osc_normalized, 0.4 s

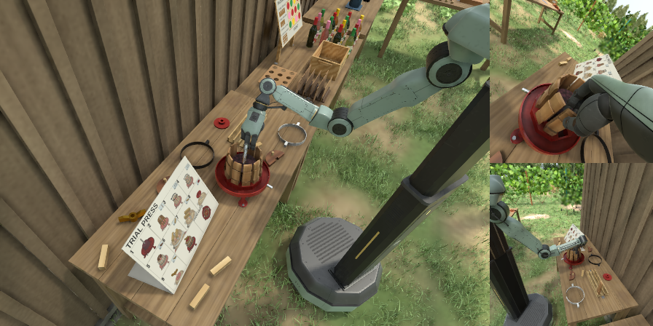R 447 446 199, -1 5 -100, -54 84 5, 7, tips 20 41 148, 31 68 150, 8 67 150, -14 52 67. Base. Camera -304 1028 1158, 53 -39 -75, -51 -85 8

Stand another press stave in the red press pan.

[0.000, 0.000, 0.000, 0.000, 0.000, 0.000, 0.75, -0.001, -0.042, 0.001, 0.001, 0.035, 0.002, 0.000, 0.036, 0.002, 0.000, 0.000, 0.000, 0.000, 0.000, 0.000]
